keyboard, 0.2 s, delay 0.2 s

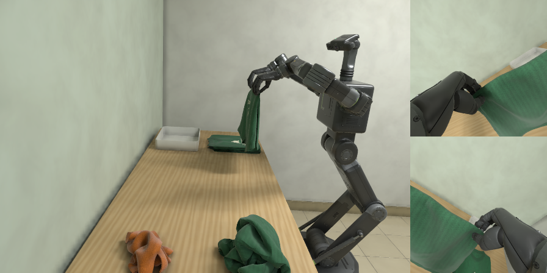R 292 230 1804, -31 95 -9, -95 -31 5, 2, tips 19 42 123, 25 59 126, 5 59 127, -13 51 122, -28 52 109. L 283 231 1578, -30 95 11, 95 30 -4, 1, tips 19 -43 122, 23 -61 126, 3 -58 125, -13 -53 122, -28 -53 109. Base. Camera 678, 1 29 96, 100 -5 0

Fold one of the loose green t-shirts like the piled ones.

R> s1 x2 L> s1 x1 B 1 57 -0.1
